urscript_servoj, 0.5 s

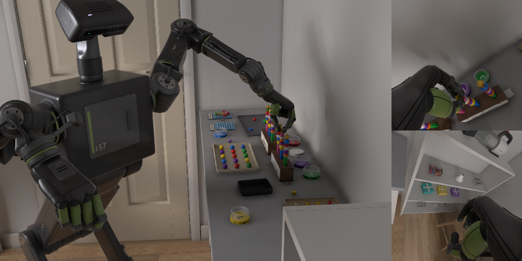R joints 80 80 -55 132 81 -82 43, 388 -285 239, 0 1 -100, 99 16 1, 13, tips 17 27 106, 18 67 107, 7 44 74, -10 40 66, -21 39 60. L joints 48 132 -67 126 70 -45 65, 247 571 163, -1 0 -100, -68 -74 1, 4, tips 16 -37 124, 23 -55 125, 6 -59 125, -10 -40 61, -21 -40 55. Torso joints 373. Base. Camera 1014 -620 660, -66 67 -34, 72 69 -4
servoj([1.4010, 1.3978, -0.9639, 2.3022, 1.4100, -1.4306, 0.7421]) # right
rq_move(221) # right
set_thumb([0.017, 0.027, 0.106]) # right
set_index([0.018, 0.067, 0.107]) # right
set_middle([0.007, 0.044, 0.074]) # right
set_ring([-0.010, 0.040, 0.066]) # right
set_little([-0.021, 0.039, 0.060]) # right
servoj([0.8443, 2.2986, -1.1656, 2.1996, 1.2271, -0.7898, 1.1300]) # left
rq_move(244) # left
set_thumb([0.016, -0.037, 0.124]) # left
set_index([0.023, -0.055, 0.125]) # left
set_middle([0.006, -0.059, 0.125]) # left
set_ring([-0.010, -0.040, 0.061]) # left
set_little([-0.021, -0.040, 0.055]) # left
set_torso([0.373])
set_base([0.000, 0.000, 0.0000])

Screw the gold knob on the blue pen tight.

servoj([1.3998, 1.3985, -0.9647, 2.3035, 1.4080, -1.4288, 0.7429]) # right
rq_move(220) # right
set_ring([-0.010, 0.041, 0.065]) # right
servoj([1.1229, 2.2730, -1.3328, 1.9987, 1.8441, -0.7124, -0.1081]) # left
rq_move(255) # left
set_thumb([0.016, -0.052, 0.119]) # left
set_index([0.022, -0.046, 0.122]) # left
set_middle([0.006, -0.051, 0.121]) # left
set_ring([-0.010, -0.041, 0.057]) # left
set_little([-0.021, -0.041, 0.051]) # left
